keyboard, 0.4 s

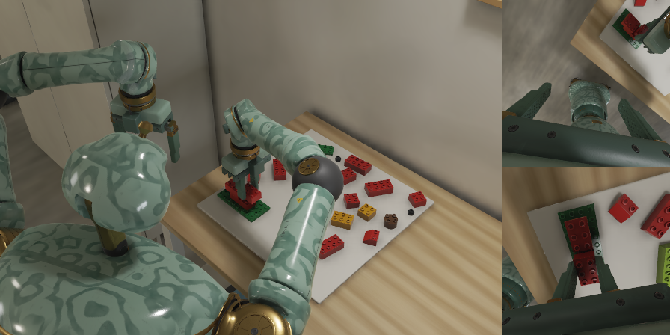R -49 994 1013, 0 100 -1, 74 1 67, 30. L -243 786 928, 0 100 0, 93 0 -38, 110. Base. Camera 1822, -3 67 74, 100 4 0

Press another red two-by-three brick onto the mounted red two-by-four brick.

R> a1 f2 w1 x30
